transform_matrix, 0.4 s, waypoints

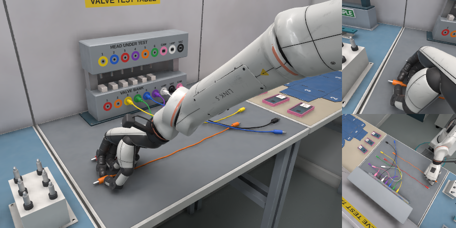R 579 190 848, -5 49 -87, 100 9 0, 0, tips 25 50 154, 26 82 156, 9 62 105, -14 57 94, -30 55 84. Base. Camera 37 313 1312, 77 -45 -45, -49 -87 1
matrix: -0.079 0.996 -0.048 0.579 0.867 0.092 0.489 0.190 0.492 -0.003 -0.871 0.848; gripper: 0.000; thumb: 0.025 0.050 0.154; index: 0.026 0.082 0.156; middle: 0.009 0.062 0.105; ring: -0.014 0.057 0.094; little: -0.030 0.055 0.084
base: 0.000 0.000 0.000

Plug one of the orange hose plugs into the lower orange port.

matrix: -0.078 0.996 -0.049 0.579 0.868 0.092 0.488 0.190 0.491 -0.004 -0.871 0.848; thumb: 0.026 0.061 0.149; index: 0.028 0.071 0.151; middle: 0.009 0.061 0.097; ring: -0.014 0.057 0.087; little: -0.029 0.057 0.078
